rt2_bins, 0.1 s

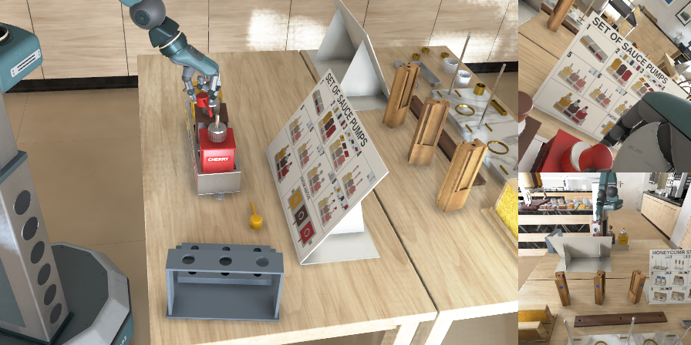R 142 -509 1045, -1 -1 -100, 15 -99 1, 12, tips 16 28 124, 15 65 125, 7 45 63. Base. Camera -873 -885 1723, 75 16 -64, 27 -96 7

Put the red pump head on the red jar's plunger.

0 128 121 125 128 128 128 254 128 128 128 128 128 128 128 128 128 128 128 128
